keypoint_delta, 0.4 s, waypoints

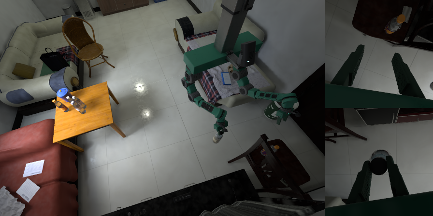R 408 1243 446, 18 92 -35, -89 0 -45, 29. L 890 1165 504, 17 92 -35, -90 0 -43, 57. Base. Camera 1990, -8 86 51, 100 9 0

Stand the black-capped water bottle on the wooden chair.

R501499501474499486526499513 L501500500500500501500500501 B523551613
